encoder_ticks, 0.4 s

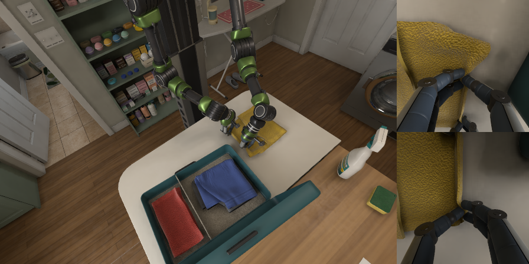R joints -9 -8 97 39 -82 92, 414 -102 19, 7 0 -100, 4 -100 1, 0, tips 0 -7 144, 12 5 147, -12 6 147. L joints -27 29 49 41 -67 104, 542 -95 19, -7 0 -100, -3 -100 0, 0, tips 0 7 145, 12 -5 146, -12 -5 147. Torso joints 783. Base. Camera 872 -524 895, -53 27 -81, 60 79 -13
1948,1953,3152,2497,1117,3091,0,0,-7,144,12,5,147,-12,6,147,1739,2373,2604,2513,1281,3229,0,0,7,145,12,-5,146,-12,-5,147,783,0,0,2048

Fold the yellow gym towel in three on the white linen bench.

1930,1947,3179,2483,1120,3128,0,0,25,123,12,-22,131,-12,-22,130,1750,2354,2653,2522,1254,3235,0,0,-26,122,12,20,131,-12,23,130,783,0,0,2048
